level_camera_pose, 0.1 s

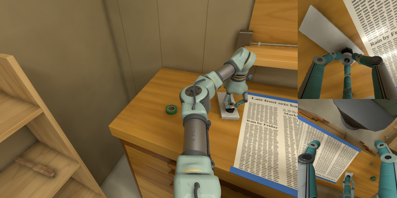R 349 349 217, 0 100 0, -87 0 48, 142, tips 0 -82 147, 71 41 147, -71 41 147. L 331 567 622, 2 100 4, 87 0 -48, 28, tips 0 21 146, 20 -11 146, -19 -11 146. Camera 631, -7 62 78, 99 12 0
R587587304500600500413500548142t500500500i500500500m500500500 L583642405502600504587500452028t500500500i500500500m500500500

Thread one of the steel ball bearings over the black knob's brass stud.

L583643405502600504587500452013t500487494i482510490m518510490
